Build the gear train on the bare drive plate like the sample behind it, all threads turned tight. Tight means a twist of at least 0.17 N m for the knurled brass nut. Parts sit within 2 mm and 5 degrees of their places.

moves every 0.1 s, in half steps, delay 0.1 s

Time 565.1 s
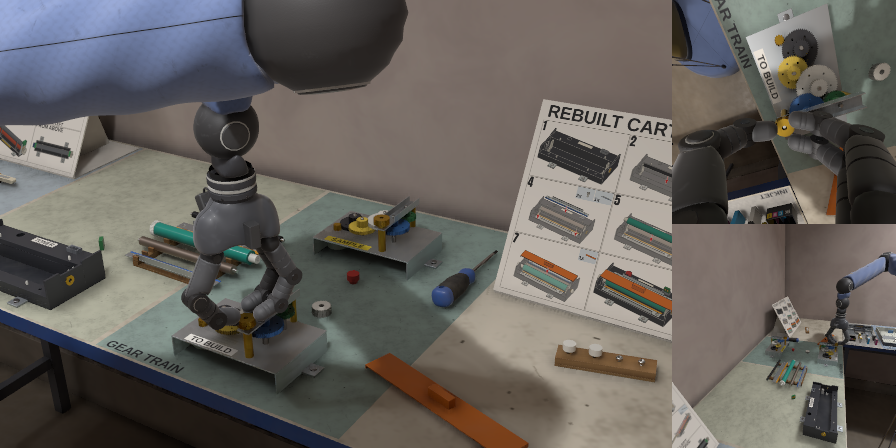C526 R465662512500600500583500556012t500481659i515515660m485516660e493539416

R496496502500458500500t500496500i500504500m500504500
R496496500500424500500t500495500i500505500m500504500e497496494
R496496500500408500500t500498500i500506500m500504500
R498496502500404500500
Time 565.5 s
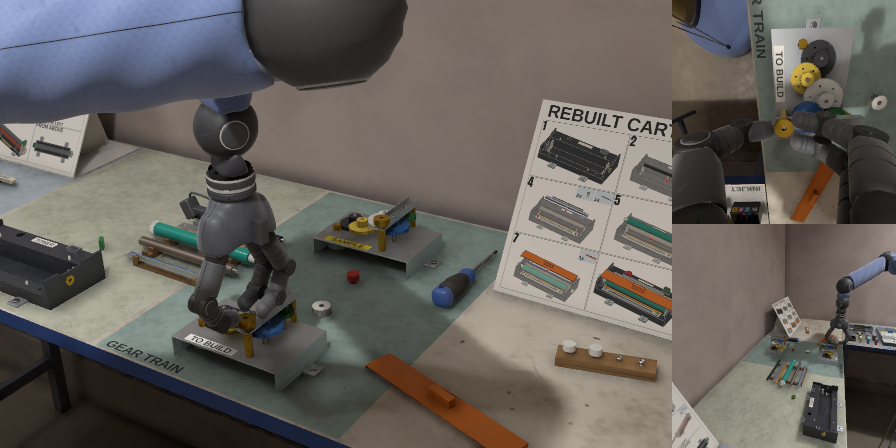C526 R464662512500600500555500583021t500476659i515519660m485520660e493539417

R498498500500404500500e498502496
R498498500500404500500
R498496502500404498500e498496498
R496498500500404498500
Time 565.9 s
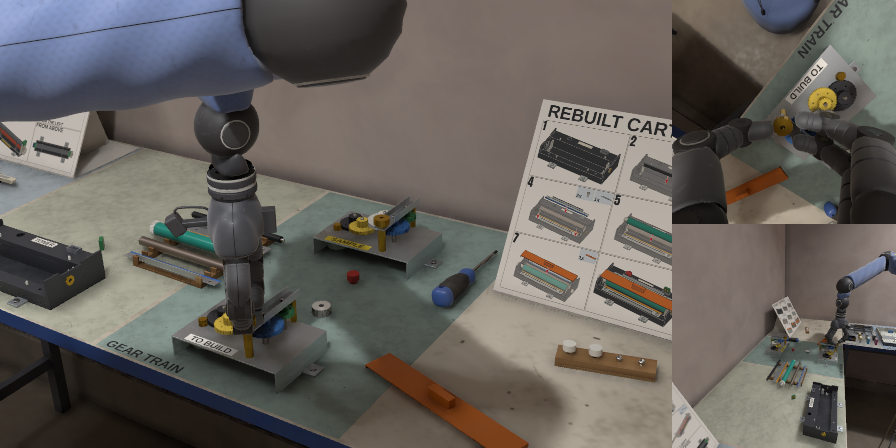C526 R465662512500600500485500599023t500476659i515522660m485522660e493538416

R496498500498404500500e500498498
R496498500498404500500
R498496502500404500500e496494498
R498498500500404500500
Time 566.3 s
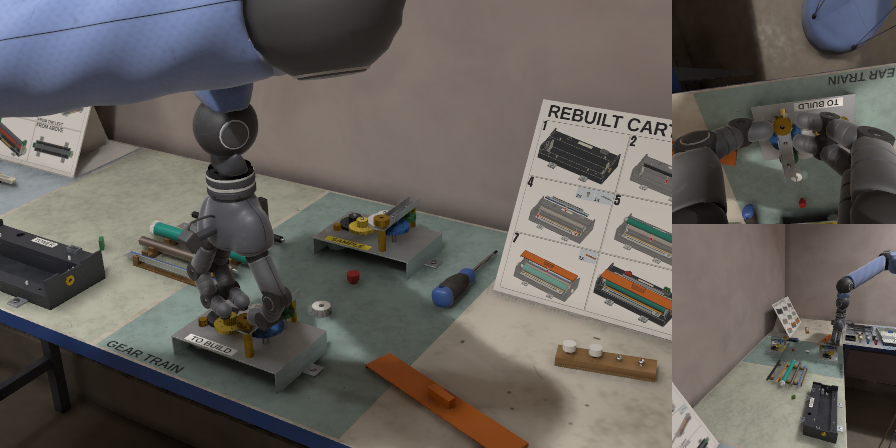C526 R464662512500600500423500564023t500476659i515522660m485522660e493537417

R498496500500406500500
R496496500500406500500e498498498
R498498502500406498500
R498498502500404498500e498494500
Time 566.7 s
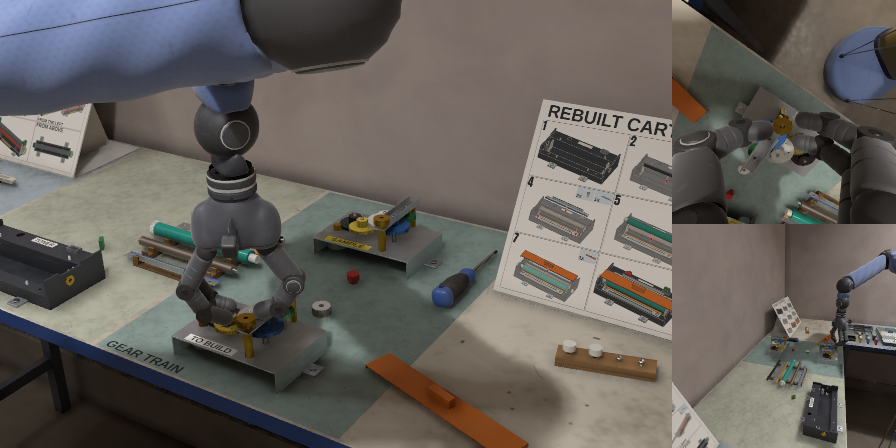C526 R464662512500600500400500497023t500476659i515522660m485522660e493536417

R496498500498404500500
R496496500500404500500
R498498502500406500500e499498494
R498498500500406500500
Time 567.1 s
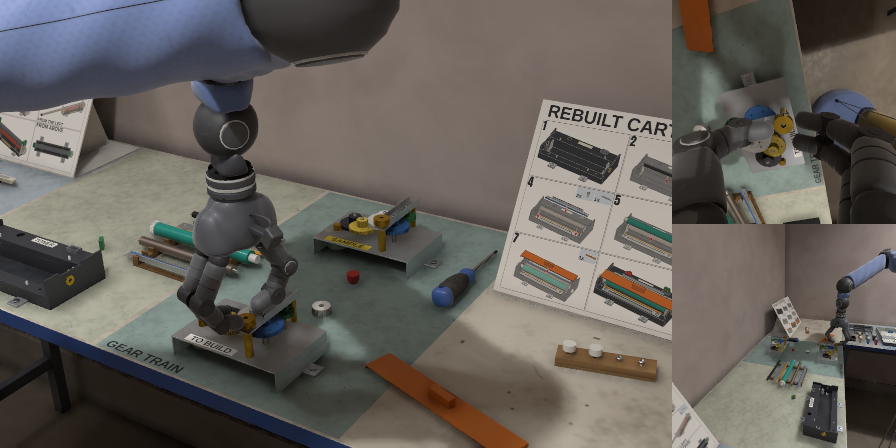C526 R464662512500600500422500438023t500476659i515522660m485522660e492535418

R498496502500404500500
R498496500500406500500e498500496
R498496500500404498500
R496498500500404498500e498496496
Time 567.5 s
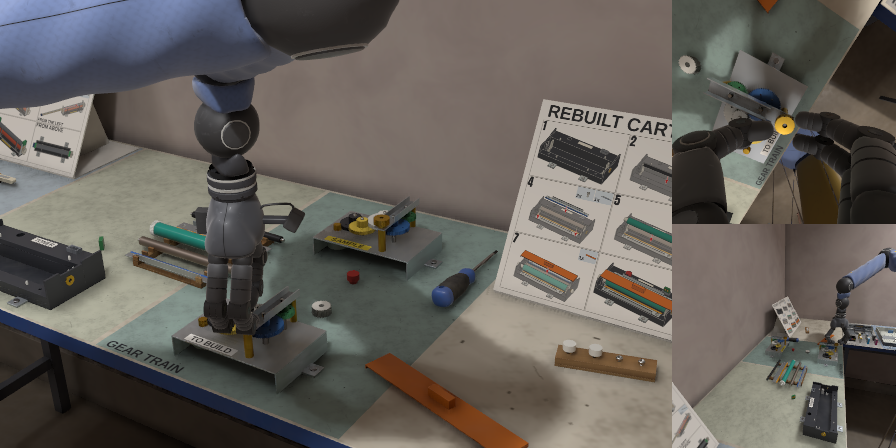C526 R465662512500600500491500400023t500476659i515522660m485522660e492533418

R496498500500404500500
R498496502500406500500e496494496
R498498500500404500500
R496498500500404500500
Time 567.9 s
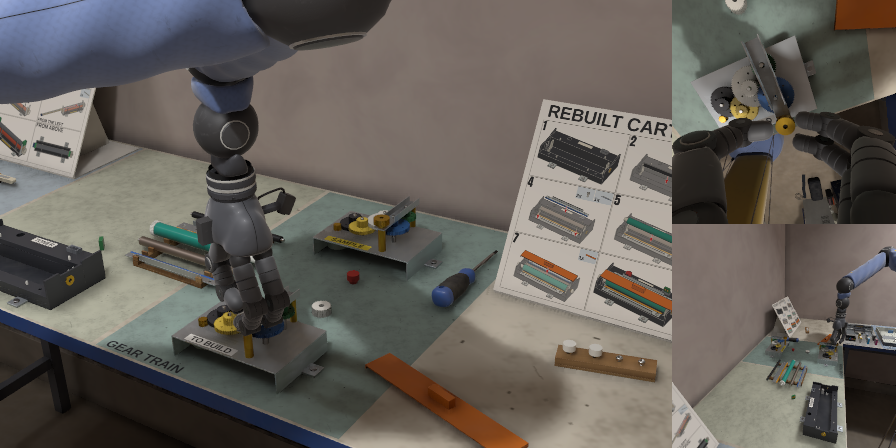C526 R465662512500600500560500420023t500476659i515522660m485522660e492532419

R496496500500406500500e498500498
R498496500498404500500
R498496502500404500500e498496500
R498498502500406500500
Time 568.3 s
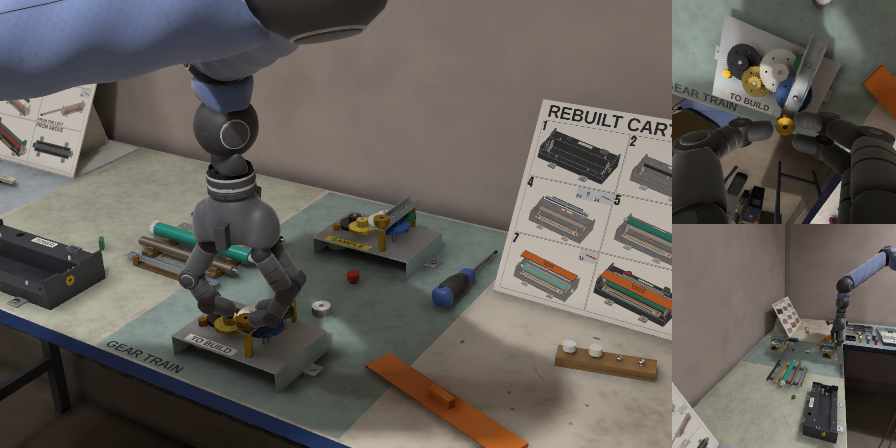C526 R464662512500600500598500480023t500476659i515522660m485522660e492531419

R498498500500438498500
R498498500500476500500
R496496500500496500500
hold
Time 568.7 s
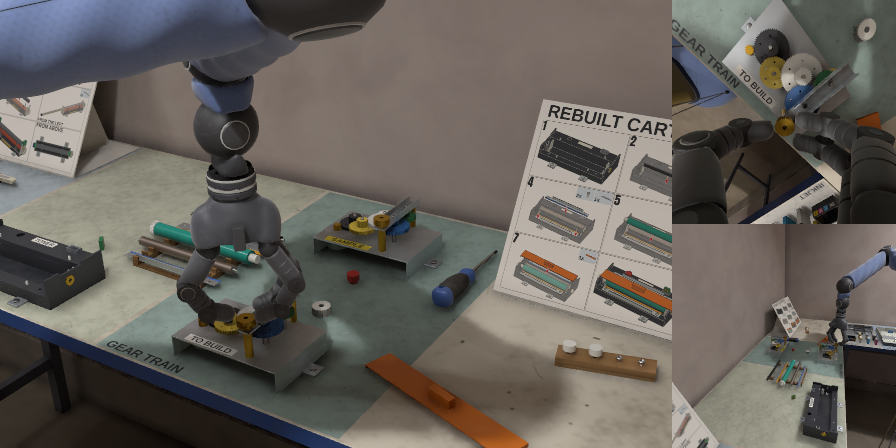C526 R465662512500600500598500518023t500476659i515522660m485522660e492530419

Rt500505500i500497500m500497500
R498498502t500507500i500495500m500495500
R498498502500502500500i500495500m500495500
Rt500504500i500495500m500495500
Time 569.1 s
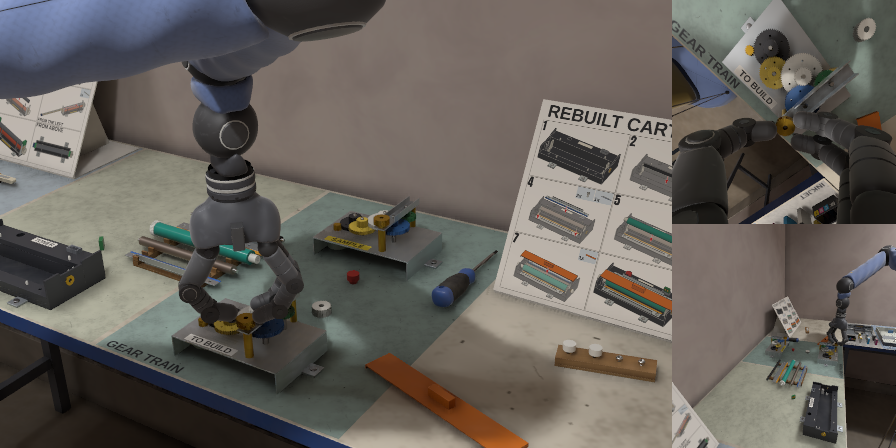C526 R464662512500600500599500517015t500481659i515519660m485519660e492530419

R498498500500502500500t500498500i500495500m500499500
Ri500495500
R496500502500502500500i500495500m500500499
R496500502500504500500i500495500
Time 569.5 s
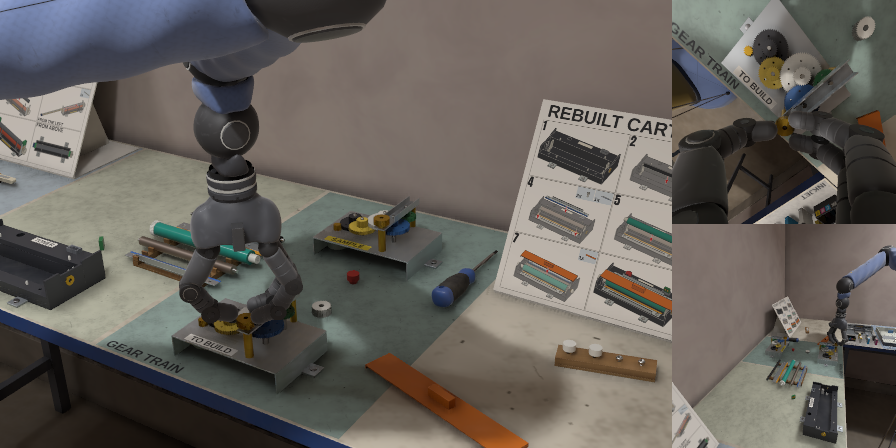C526 R465662512500600500599500516013t500480659i515514660m485517661e492530419

Ri500494500
R496500500500502498500t500501500i500497499
R496500500500504498500t500504498i500497498m500497499
R494498499500534500500t500507496i500495496m500495497e498502496
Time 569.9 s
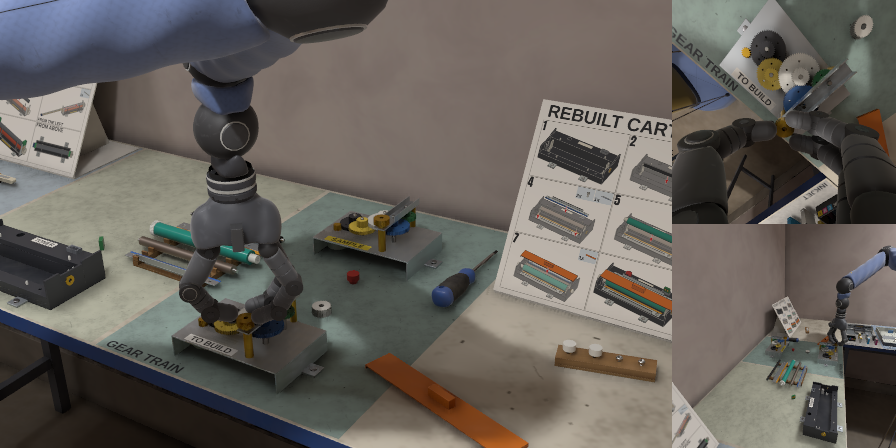C526 R465662512501600500599499513012t500480659i515511661m485518660e492531420

R494498499500572500500t500509495i500493495m500492496
R496498500500590500500e501508492
R496498498500594500500t500509496i500492496
R494498497500596500500m500491496e501510490
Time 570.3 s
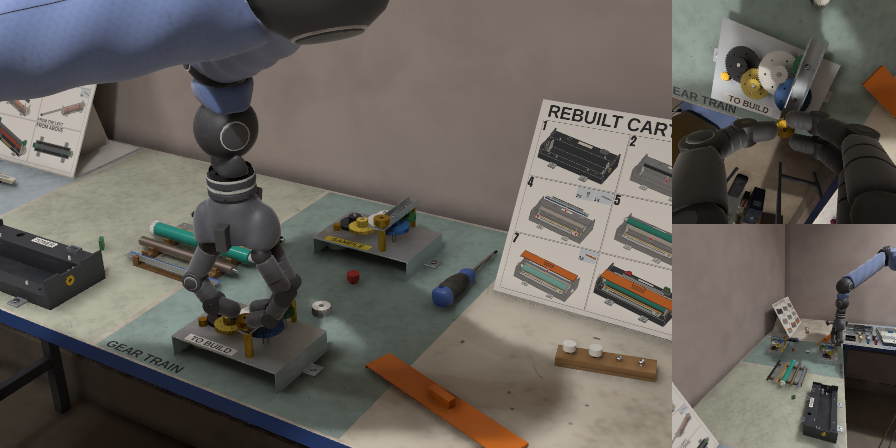C526 R465662513501600500592499461011t500481658i515511661m485518660e492531420

R494498497500596500500
R492498497500598500500i500492495e501512490
R492498497502598500500e499512490
R490498499502596500500e499508490
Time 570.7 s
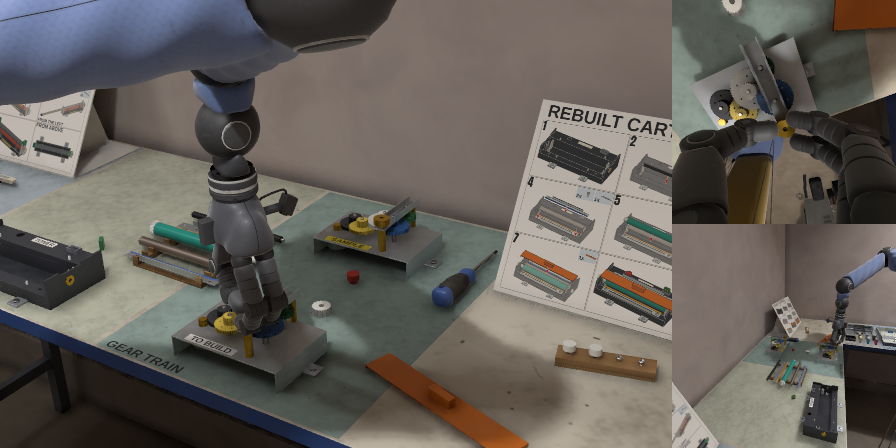C526 R465662513501600500543500410010t500482659i515511661m485518660e492532419

R490498499500596500500e501510494
R490498499500596500500e501512494
R488498501500596500500e503512494
R488498501500598500500e503512494
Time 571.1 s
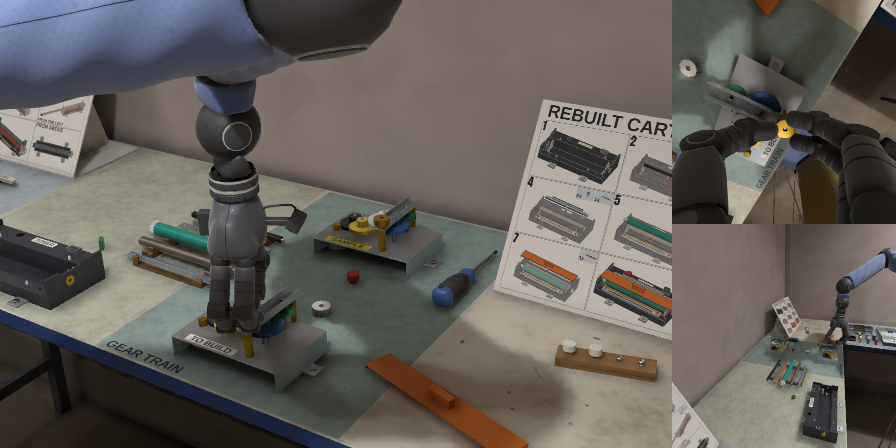C526 R465662512501600500473500404010t500482659i515511661m485518660e492533418

R488498501500598500500e501510494
R488498503500596500500e501508494
R487498505500596500500e503510494
R489498505500596500500e502508496
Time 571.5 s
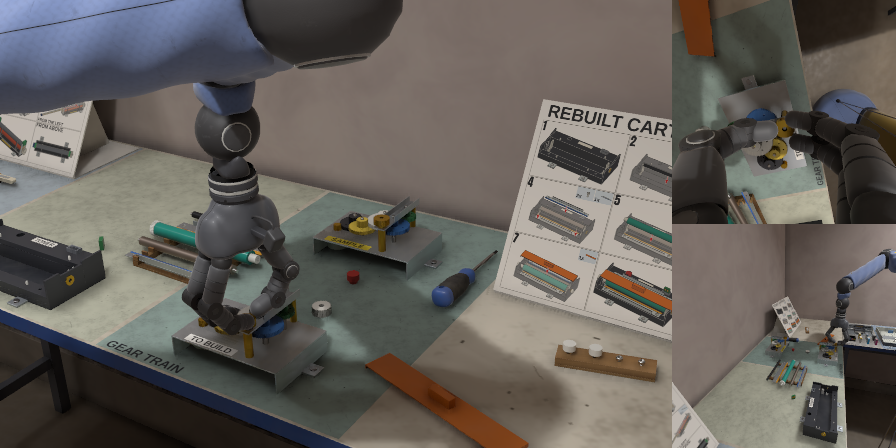C526 R465662512501600500416501446010t500481659i515511661m485517660e492535418

R489498505500596500500e502510496
R489498507502598500500e501510494
R491498507502596500500e501510494
R493498507500596502500e500506496
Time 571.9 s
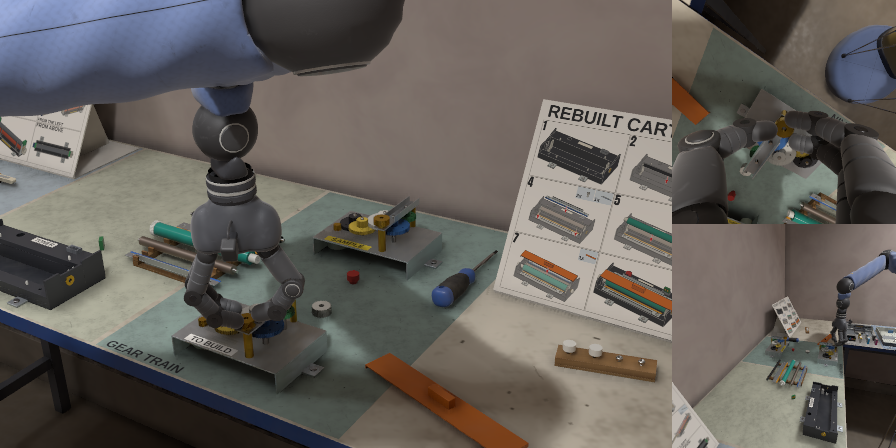C526 R465662511501600500401501516010t500480659i515510661m485517660e493536417

R493498507500594502500e500508496
R493498507500594500500e503514494
R495498508502596500500e501512494
R495498508502596500500e501510492
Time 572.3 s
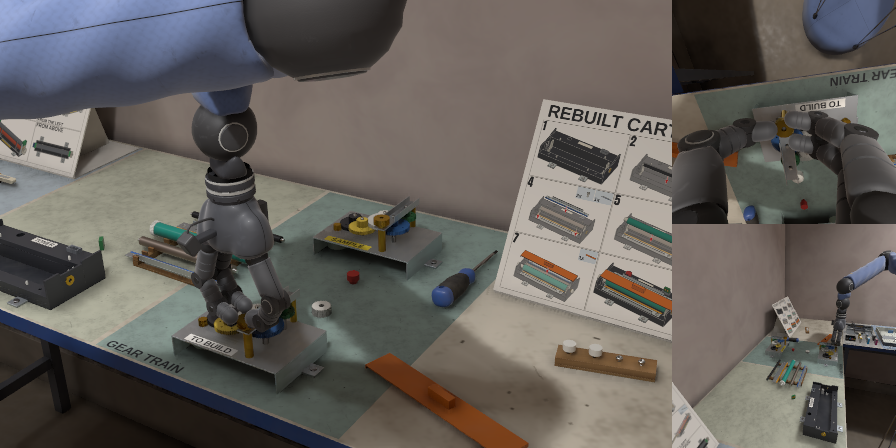C526 R464662511501600499436501577010t500480659i515510661m485517660e493537418

R495496508502596500500e499506492
R497498506502596502500e497506492
R497496506502596502500
R497496506502596500500
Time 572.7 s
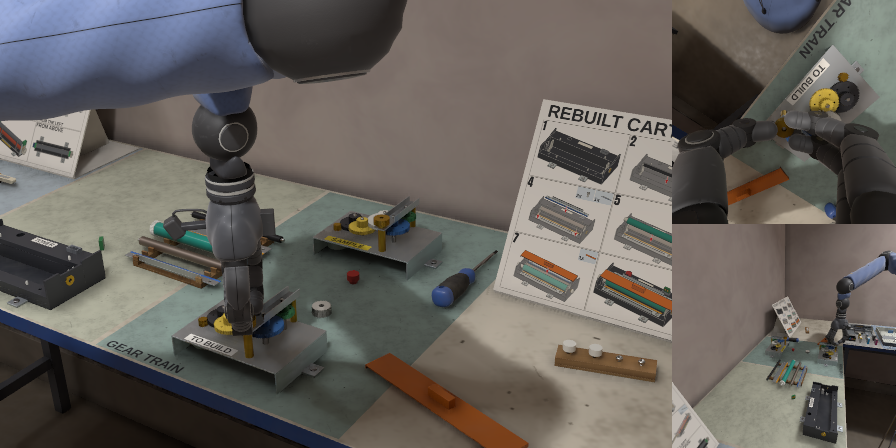C526 R464662512500600500504500600010t500480659i515510661m485517660e493537417

R498498504500596500500e501510492
R498498504500596500500
R498496504502596500500e497506490
R496496502502570500500
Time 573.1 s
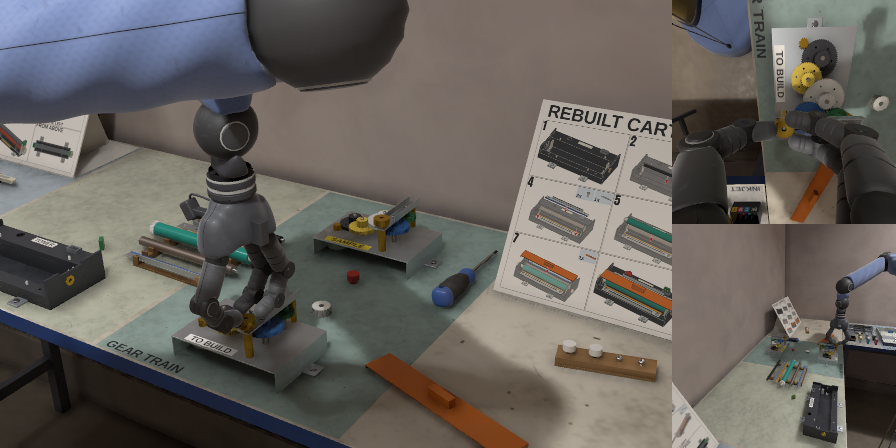C526 R464662512500600499569501572010t500481659i515510661m485517660e493539418

R496496502500532498500
hold
Rt500509495i500494496m500493496
hold
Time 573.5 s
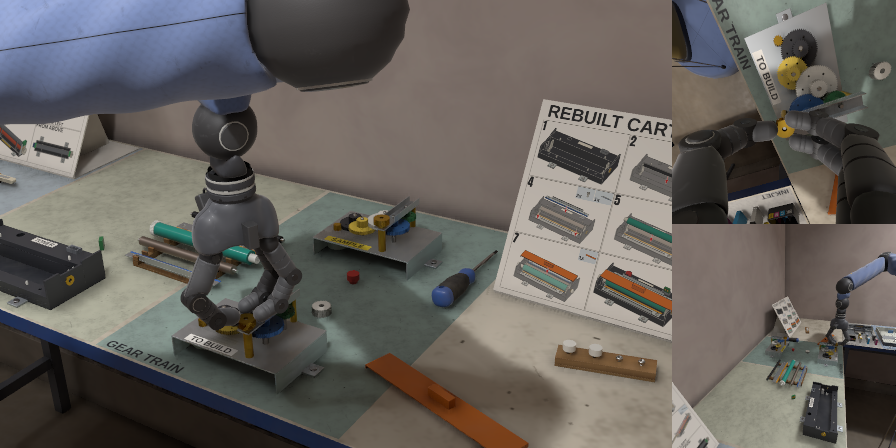C526 R464662512501600499584500554010t500481659i515510661m485517660e493539418

R496496502502498500500t500504498i500497498m500496498
Rt500499500i500501500m500500501
R498496502500498500500t500498500i500502500m500502500
R498494502500496500500t500497500i500503500m500503500
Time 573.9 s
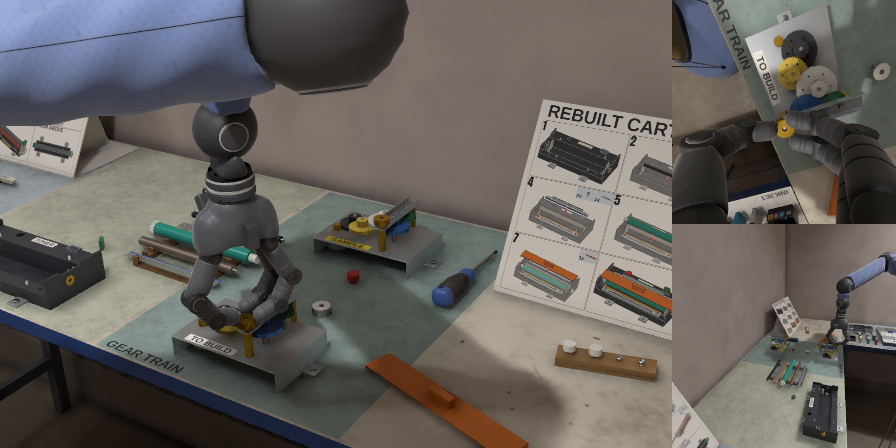C526 R464662512500600500584500555011t500481659i515511661m485518661e493539417

R496496502500472500500t500495500i500507500m500505500
R496496500500434500500i500510500m500504500
R498498498500412500500t500498500m500502500e496496496
R498498498498404500500i500505499m500500499
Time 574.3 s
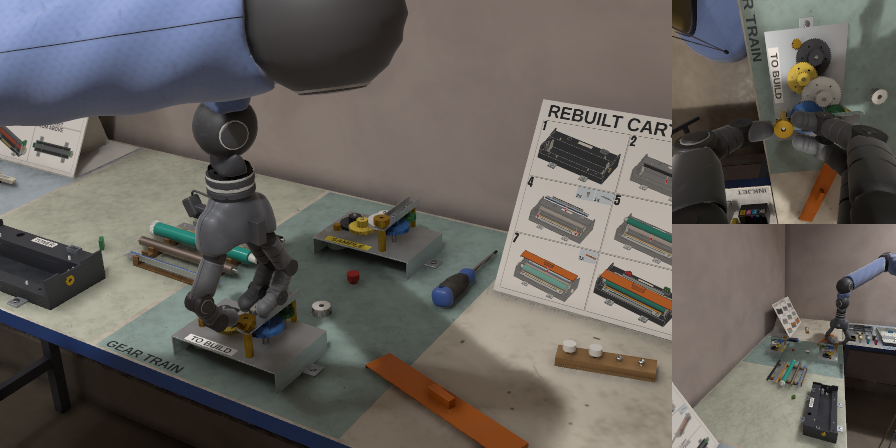C526 R464662512500600500561500579022t500476659i515519661m485522661e493540417

R498496502500404500500
R496498502500404500500e499500494
R496498500500404498500
R498496500500404498500t500501500
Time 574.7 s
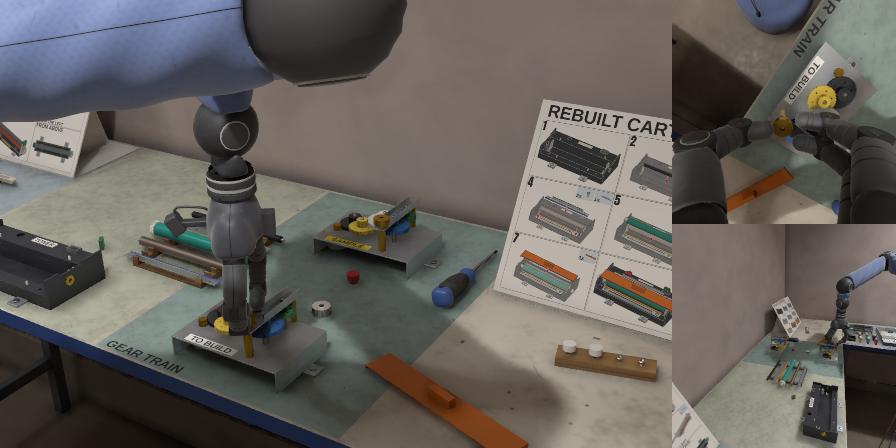C526 R464662512500600500492500600024t500476659i515522660m485522660e493538417

R498498500498404500500e500500498
R496498502498406500500
R496498502500404500500e498496498
R496498500500404500500
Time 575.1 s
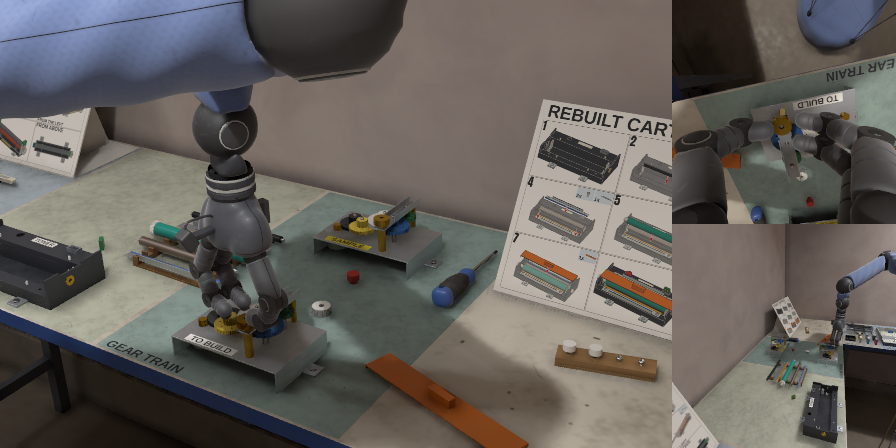C526 R464662512500600500428500570023t500477659i515522660m485522660e493537418

R498496500500404500500e496496496
R498496500500406500500
R498496502500404498500
R498498500500404498500e498498498
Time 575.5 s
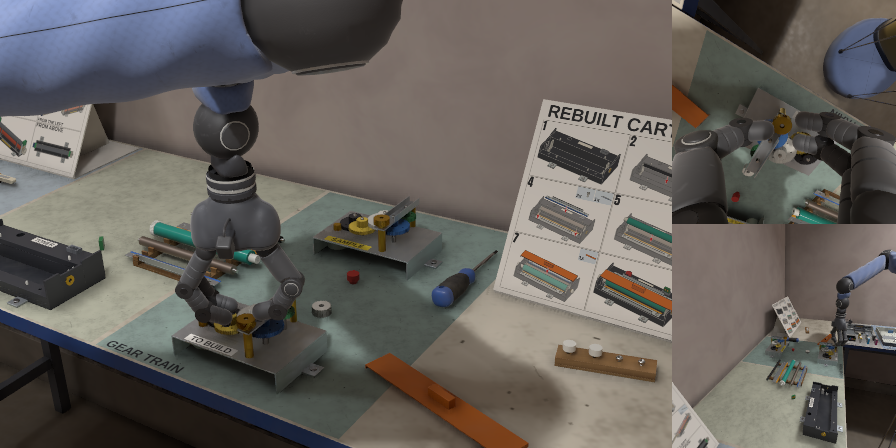C526 R464662512500600500400500504023t500477659i515522660m485522660e493536417

R498498500498404500500
R496496502498406500500e500498498
R496498502500404500500e498496496
R498498500500404500500
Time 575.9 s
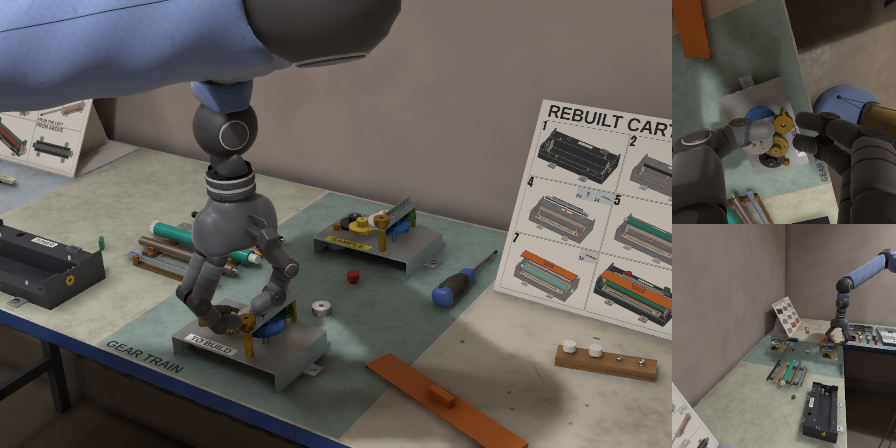C526 R464662512500600500423500436023t500477659i515522660m485522660e493535418

R498496500500404500500
R496496500500406500500e497496494
R496498500500406500500
R498498500500406498500
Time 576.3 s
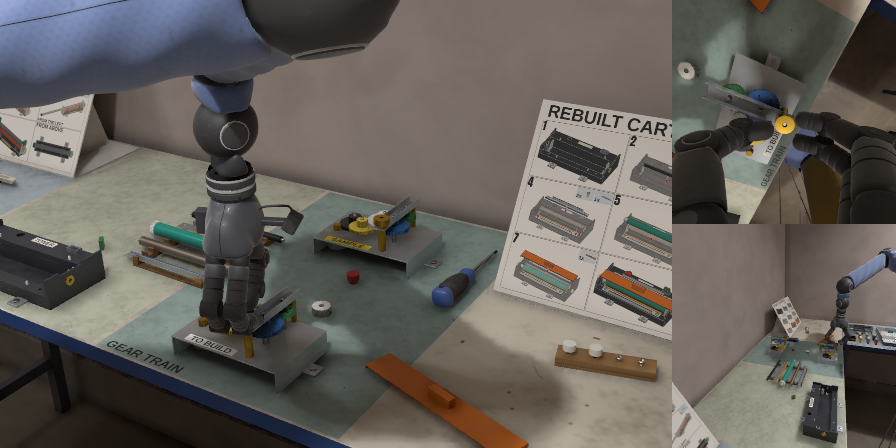C526 R464662512500600500485500401023t500477659i515522660m485522660e492533419

R498496502500404500500e498496496
R498496500500404500500
R498496502500404500500
R496498500500404500500e498498498
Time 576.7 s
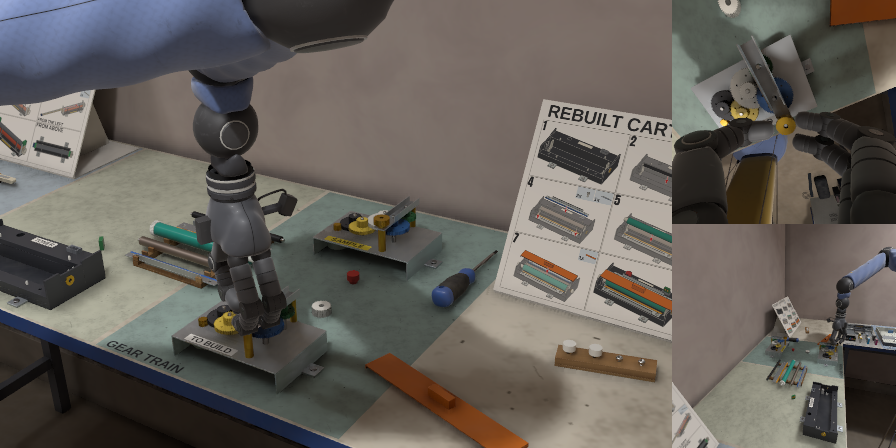C526 R464662512500600500555500416023t500477659i515522660m485522660e492532419

R498498500500412500500
R498498500500446498500
R496498500500480498500
hold
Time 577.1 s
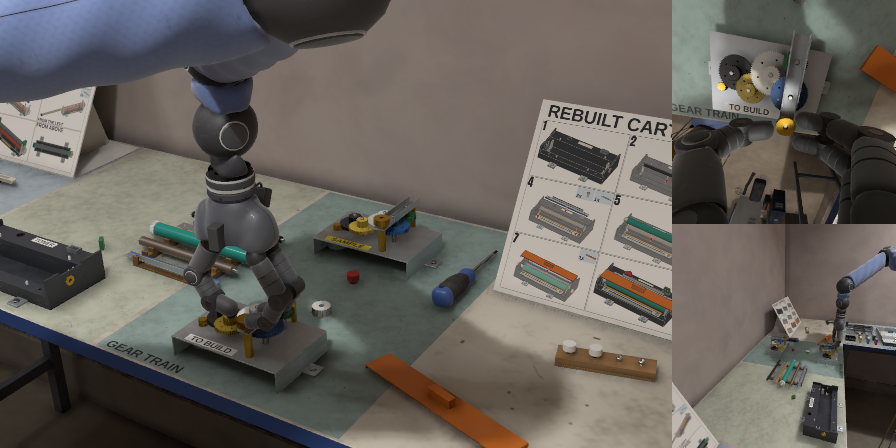C526 R464662512501600500589499454023t500477659i515522660m485522660e492532419

hold
R498498502500502500500t500504500i500496500m500496500
Rt500505500i500495500m500495500
R498498500500504500500m500495500
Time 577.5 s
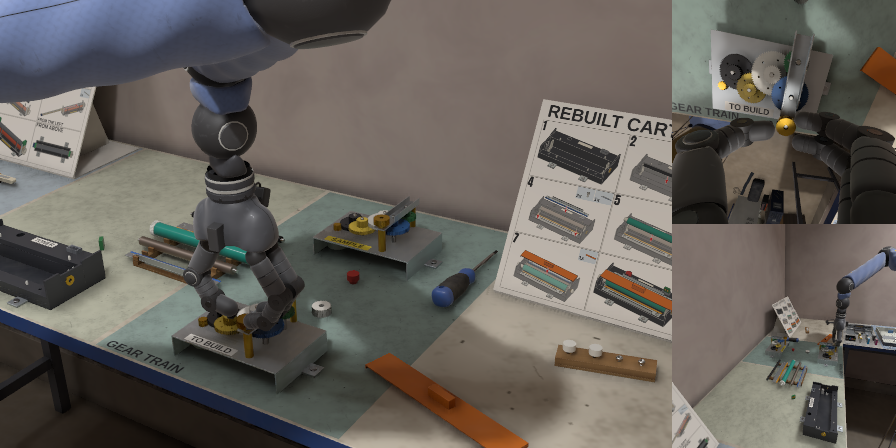C526 R464662512501600500589500454019t500479659i515520660m485520660e492532419

Rt500504500i500495500m500495500
R496498500500502500500i500495500m500495500
R496498500500502500500t500498500i500495500m500501500
Rt500502498i500498499m500497498
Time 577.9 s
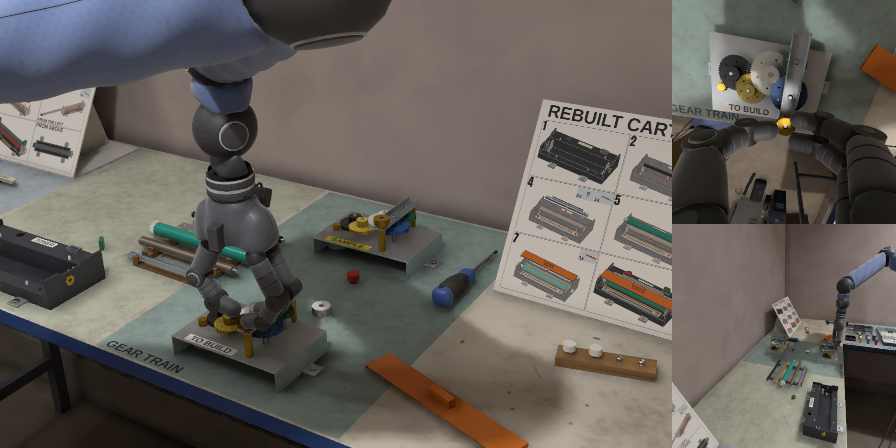C526 R464662512501600500588500453012t500482659i515516660m485516661e492532419

R496500502500502500500t500507495i500494496m500493496
Rt500512492i500490494m500489494
R496498502500510500500t500513492i500489494m500488494
R496498500500542500500t500514492i500488494m500487494e498500496
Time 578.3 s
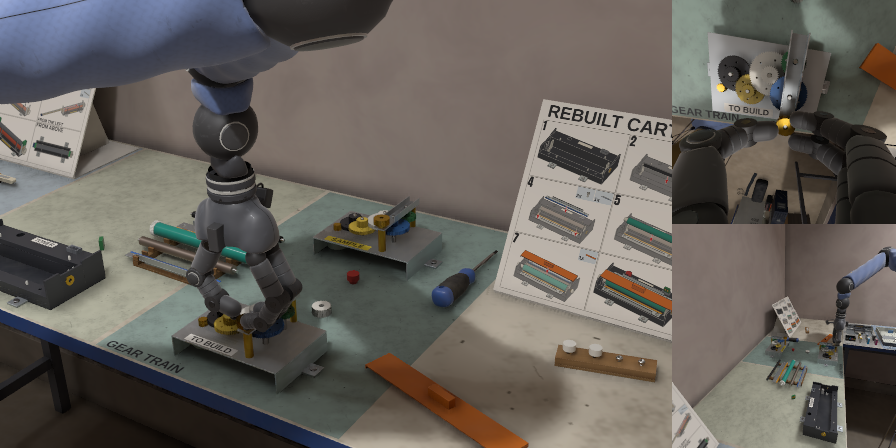C526 R465662512500600500587500451012t500482658i515516660m485516660e492532419

R496498500500576500500
R496498500500594500500
R496500500500596500500e501512492
R496500500500596500500
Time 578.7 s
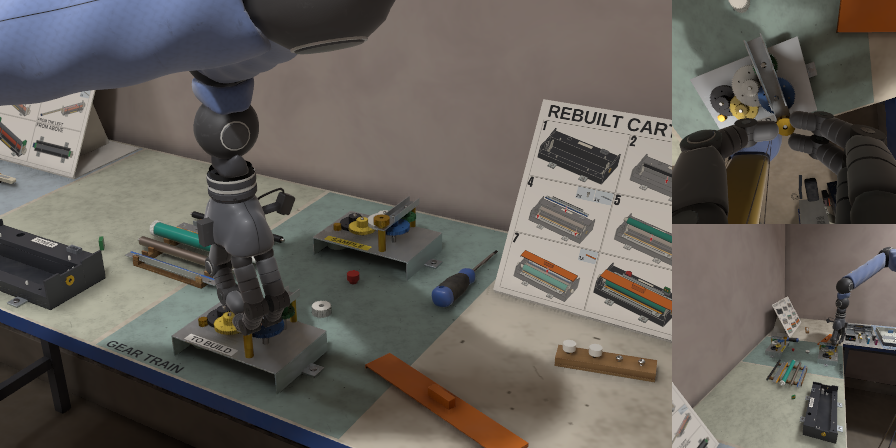C526 R465662512500600500547500412012t500482659i515516660m485516660e492532419

R494500499500596500500e501510494
R494500499500596500500
R494500499500598500500e501510494
R492500499500596500500
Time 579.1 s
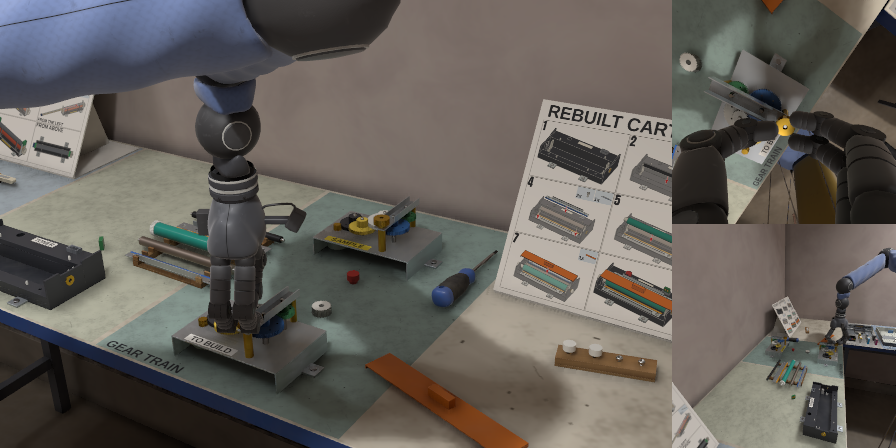C526 R465662512500600500477500403012t500482659i515516660m485516660e492533418

R492500501500596500500
R492500501500594500500e500508496
R492500501500582500500
R492500501500568500500
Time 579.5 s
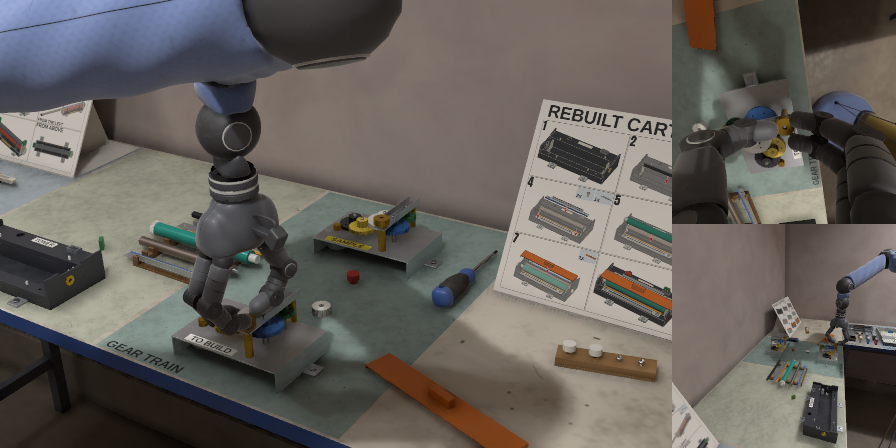C526 R465662512500600500420500440012t500481659i515515660m485516660e492535418

R492498501500562500500
R492498503500560500500e500504500
R492500503500560500500e500502502
R492500503500562500500
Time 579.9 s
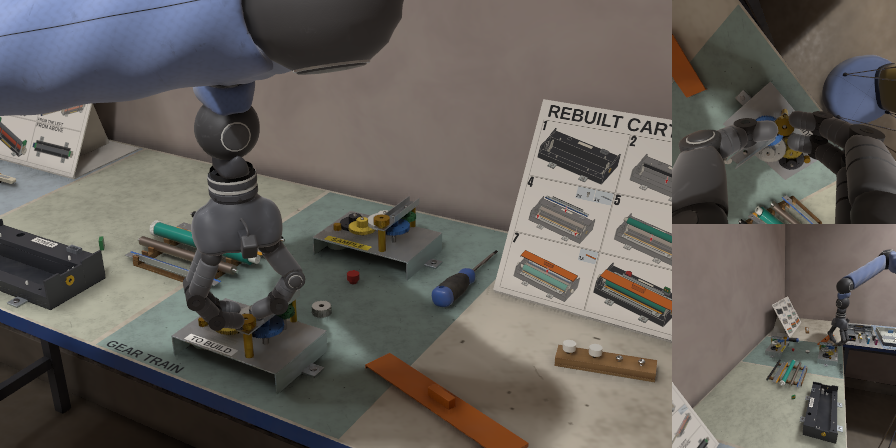C526 R465662512501600500401501484012t500481659i515515660m485515660e493536417

R492498503500560500500
R494498503500560502500
R494500503500560502500e500506496
R494500503500560500500
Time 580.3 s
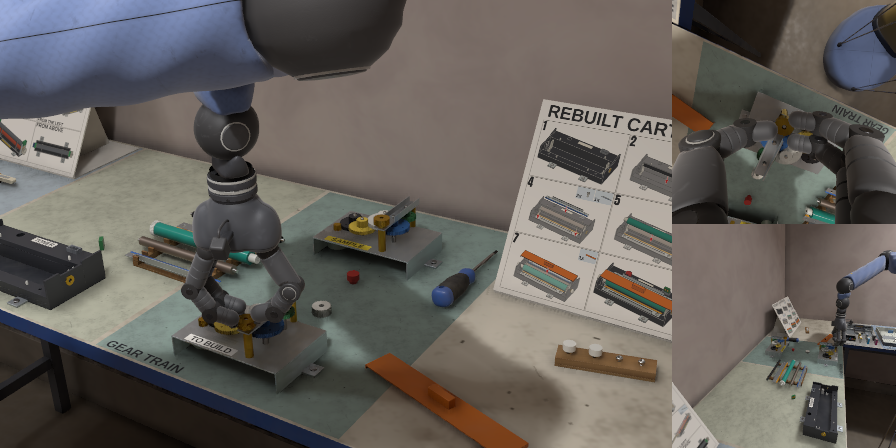C526 R465662512500600500404500529012t500481659i515514660m485515660e493537417

R494498503500560500500
R494498503500560500500
R494498503500562500500e501506494
R493498505502560500500
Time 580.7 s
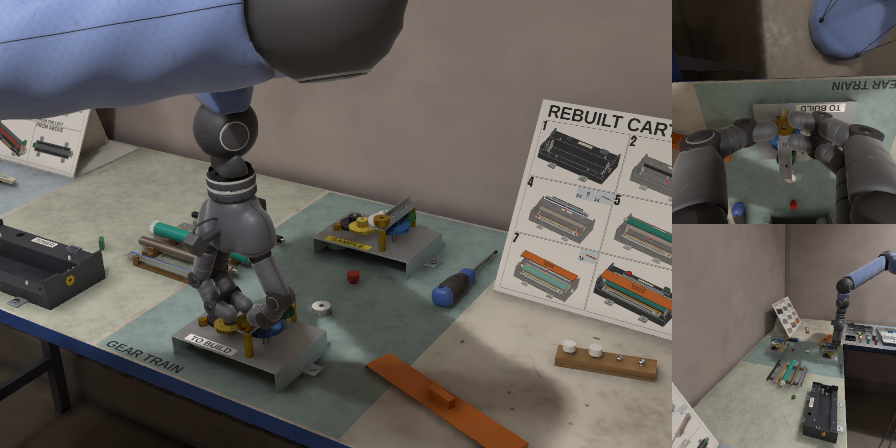C526 R465662512501600500423501563011t500481659i515514660m485515660e493537417

R498496500500478500500t500516490i500492495m500488493
R500496500
hold
hold
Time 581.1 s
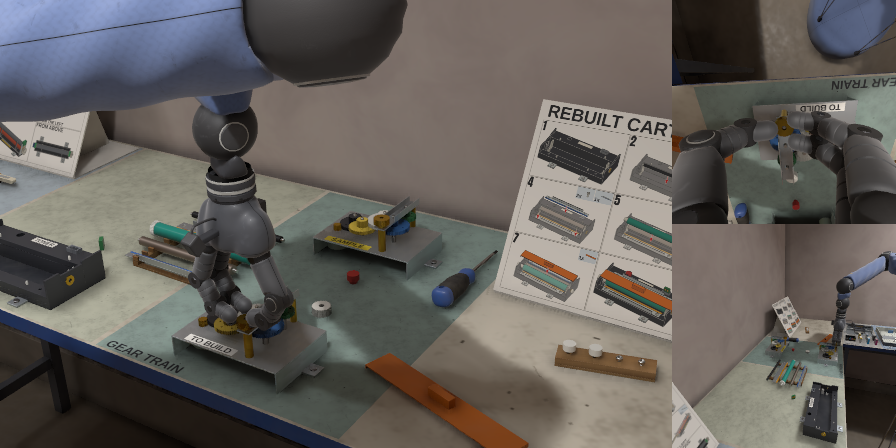C526 R465662512501600500424501565011t500481660i515513660m485516661e493538417

hold
R498496502500512500500
R498496502500524500500
R498496502500528498500e498498496
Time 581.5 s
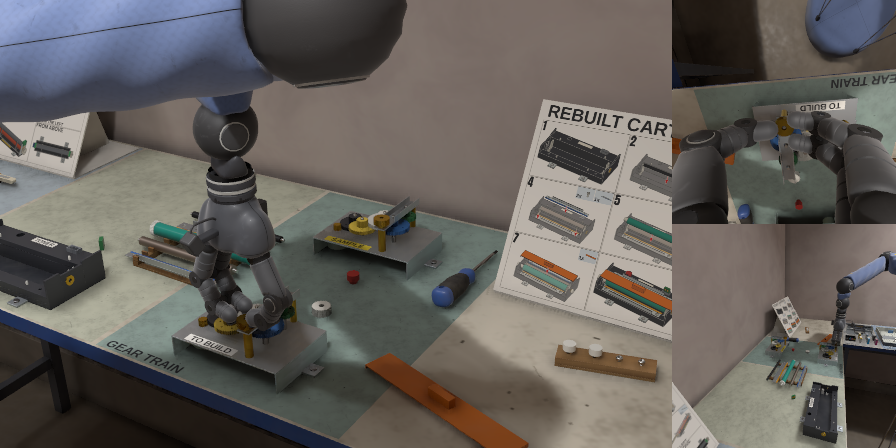C526 R465662511501600500428501569011t500481660i515513660m485516661e493538417

R498496502500528498500
R498496502500526500500
R498496502500524500500
R498496502500516500500i500494496m500486492
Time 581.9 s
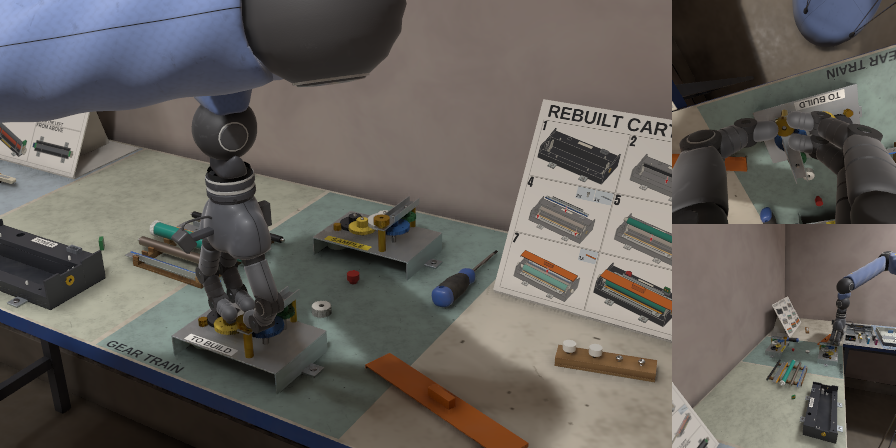C526 R465662511501600500441501580011t500481659i515512660m485517661e493538417

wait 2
Rt500512492i500495497m500489494
Rt500504498i500498499m500496498
Rt500499500i500501500m500501500
Rt500498500i500503500m500502500
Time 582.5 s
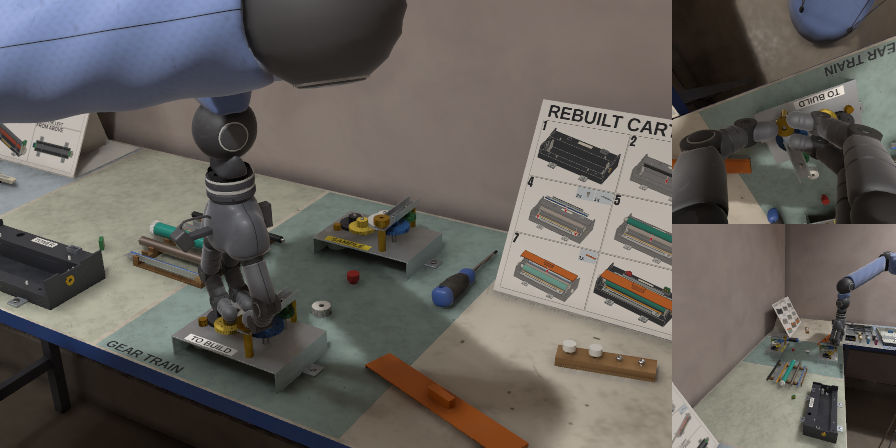C526 R465662511501600500446501584011t500481659i515512660m485517661e493538417

Rt500496500i500504500m500504500
Rt500495500i500505500m500505500
Rt500496499i500508500
R498494500500502500500
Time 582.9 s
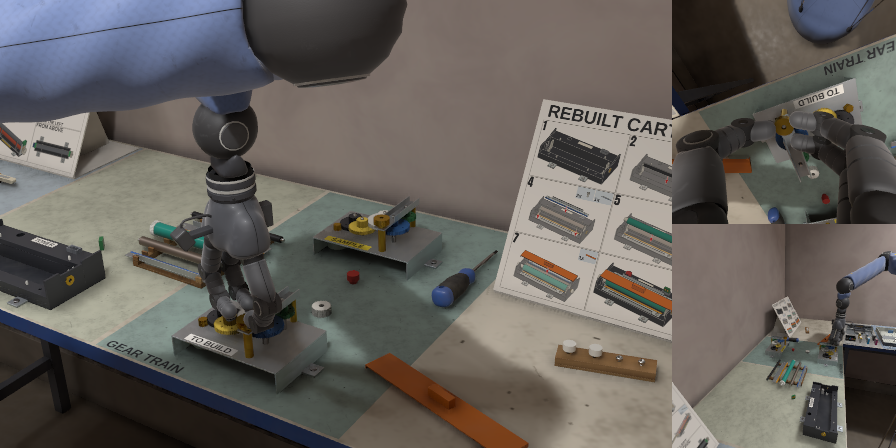C526 R465662512501600500446501584018t500477660i515516660m485520661e493538417

R498480500
R496462500
R496442500
R498430500m500500499e488468479
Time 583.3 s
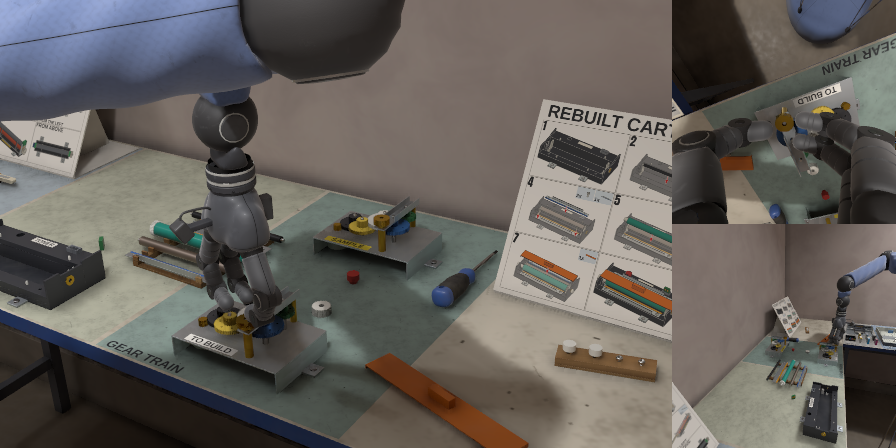C526 R465660512501600500447501585024t500476658i515522660m485522661e492536416

R498428500e488466479
R498430502500500502500t500501500e486466481
R498440502t500501500e483458486
R498450500e481450490
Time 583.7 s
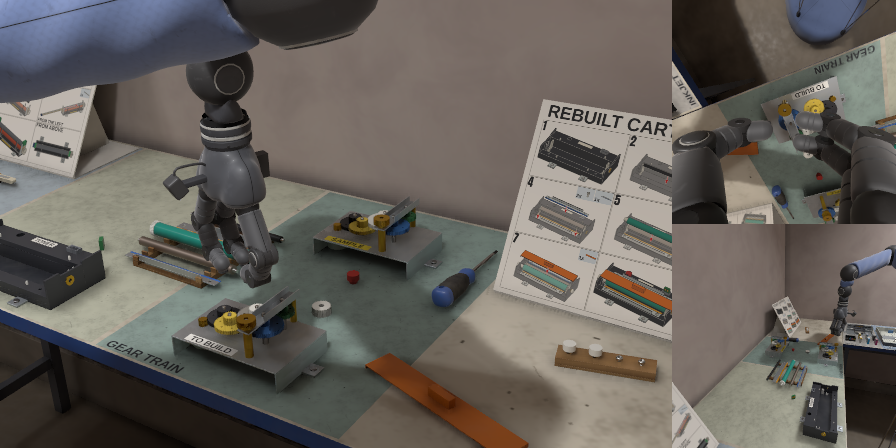C526 R465645511501600500447500585025t500475658i515522660m485522660e489528412

R496462502e487466493
R496474502e493486493
R498486500
hold
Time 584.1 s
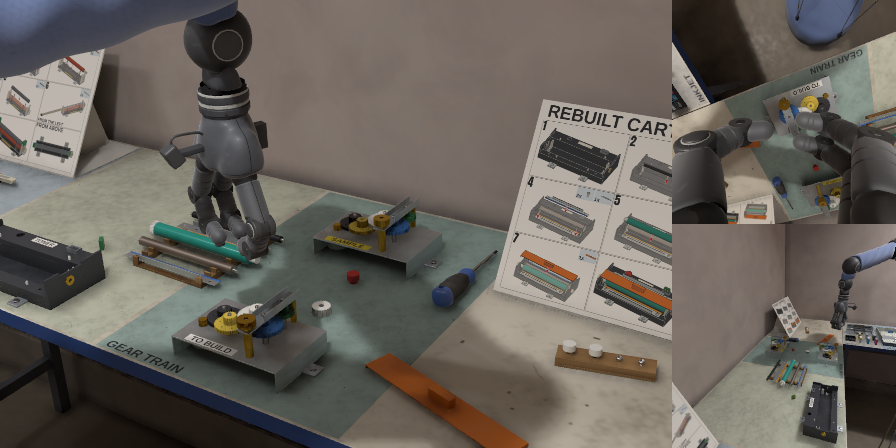C526 R465635512500600500447500585024t500476658i515523660m485522660e487520411

hold
hold
hold
hold
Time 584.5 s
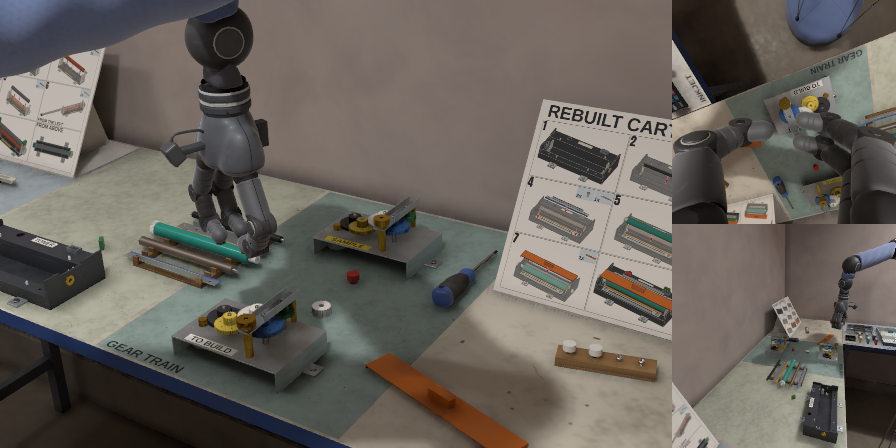C526 R465635512500600500447500585024t500476658i515523660m485522660e486520411

hold
hold
hold
hold
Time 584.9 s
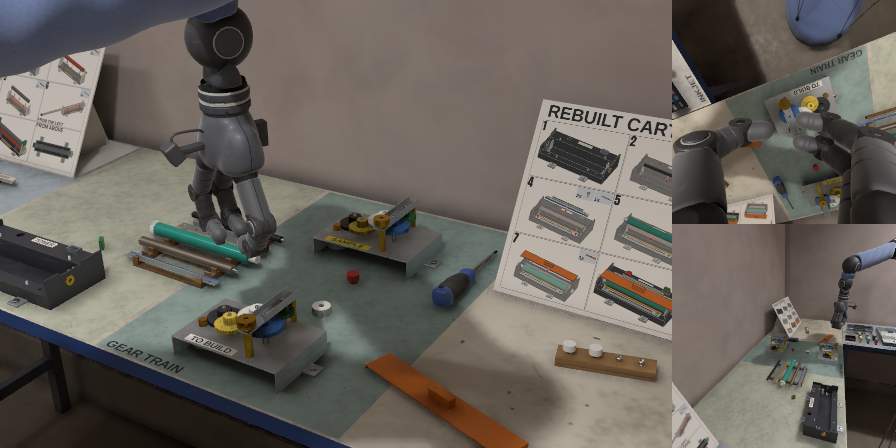C526 R465635512500600500447500585024t500476658i515523660m485522660e486520411

hold
hold
hold
hold
